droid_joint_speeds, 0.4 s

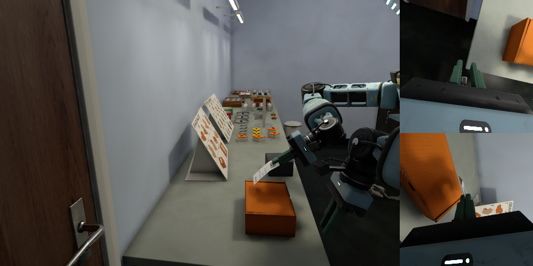R joints 106 35 -106 127 21 -87 13, 515 -122 179, 84 -2 -55, 55 0 84, 0. L joints 105 56 -93 129 66 -80 73, 443 226 161, 35 -2 -94, -4 -100 0, 19. Torso joints 468. Base. Camera 647 817 552, 14 -95 -27, -99 -13 -4

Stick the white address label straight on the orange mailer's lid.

[-0.12, -0.21, -0.03, -0.18, -0.19, -0.06, 0.08, 1.00, 0.00, 0.00, 0.00, 0.00, 0.00, 0.00, 0.00, 0.82, 0.000, 0.000, 0.000, 0.000]
